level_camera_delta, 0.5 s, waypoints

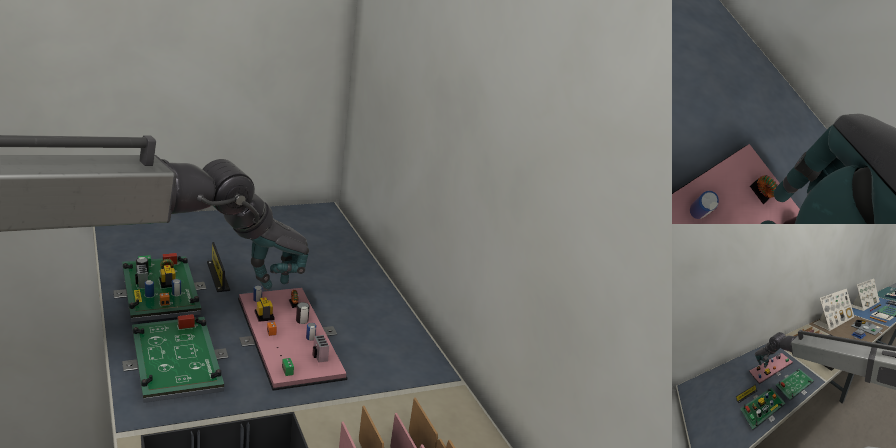R -49 684 1133, -1 100 0, 81 1 59, 4, tips 15 31 122, 15 64 122, 7 36 86, -9 31 78, -18 32 70. Base. Camera 758, 3 45 89, 100 -8 0

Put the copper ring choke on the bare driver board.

R534516518500535499501t500499500i500500501m500500500r500500501l500500501 B500499500
